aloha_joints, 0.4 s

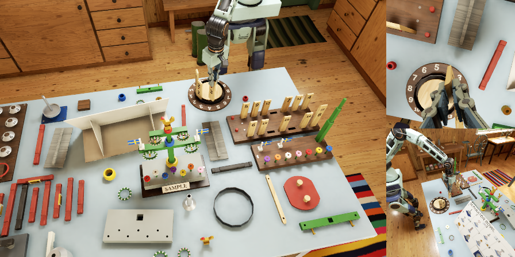R joints 25 45 -12 81 10 55 -67, 523 -314 199, 0 0 -100, 46 -89 0, 9. Torso joints 436. Base. Camera 1403 -585 1108, -57 12 -81, 20 98 0
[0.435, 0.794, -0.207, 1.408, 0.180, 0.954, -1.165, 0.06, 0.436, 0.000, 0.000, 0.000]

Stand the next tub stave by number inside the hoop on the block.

[0.557, 0.793, -0.138, 1.542, 0.134, 0.808, -1.614, 0.00, 0.435, 0.000, 0.000, 0.000]
